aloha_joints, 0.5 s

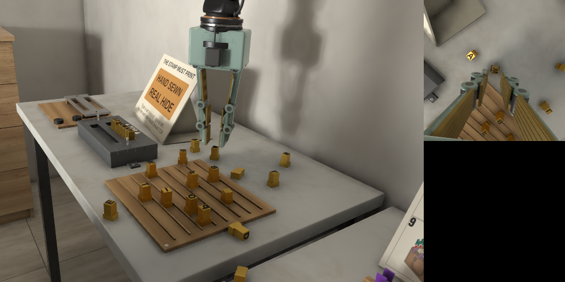R joints -10 56 79 0 45 -30, 945 159 60, 0 0 -100, 64 -77 0, 28. Torso joints 148. Camera 450 -512 369, 55 75 -36, 82 -57 6
[-0.172, 0.971, 1.381, 0.002, 0.785, -0.529, 0.16, 0.148]

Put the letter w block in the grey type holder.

[-0.172, 0.998, 1.379, 0.000, 0.763, -0.528, 0.16, 0.148]
